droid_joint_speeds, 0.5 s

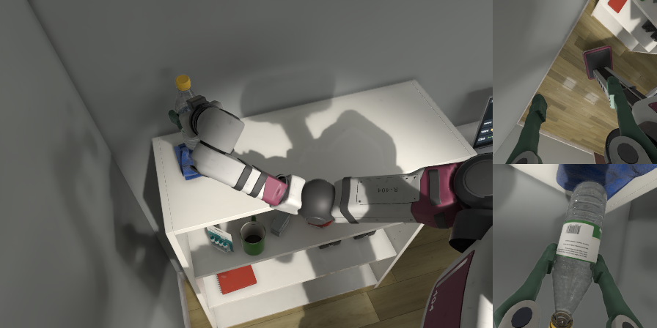R joints 57 2 72 -33 -83 41, 673 -262 1217, 71 -49 -51, 56 83 0, 56. L joints 15 136 116 -42 85 -158, 272 287 1315, 0 0 -100, 0 -100 0, 100. Torso joints 876. Camera 281 205 1802, 29 -53 -80, -90 -43 -4

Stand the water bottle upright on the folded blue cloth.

[-0.06, -0.03, -0.06, -0.04, 0.10, 0.06, 0.45, 0.00, 0.00, 0.00, 0.00, 0.00, 0.00, 0.00, 0.000]
